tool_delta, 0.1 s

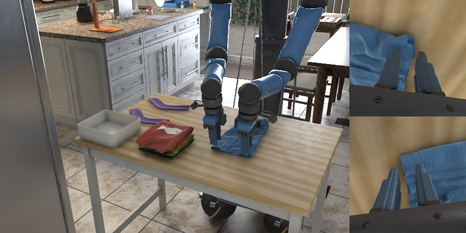R 138 673 1263, 9 99 9, 47 -12 87, 26. L 249 672 1204, 3 99 12, -47 12 -87, 25. Base. Camera 1505, -1 41 91, 100 3 0

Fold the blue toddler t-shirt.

R500500501 L500500501
